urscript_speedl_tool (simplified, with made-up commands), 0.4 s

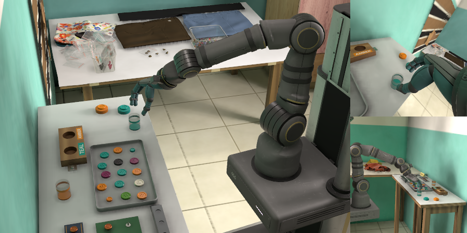R -103 781 1181, -37 90 -25, -55 0 83, 47, tips 13 9 104, 18 69 105, 4 69 105. Base. Camera 847, 0 57 82, 100 0 0

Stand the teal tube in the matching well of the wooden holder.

speedl(in_tool([0.001, 0.001, 0.072, 0.00, 0.00, 0.00]), a=5)
rq_move(117)
set_thumb([-0.001, 0.000, 0.000])
set_index([0.000, -0.001, 0.000])
set_middle([0.000, 0.000, 0.000])
set_base([0.000, 0.000, 0.000])
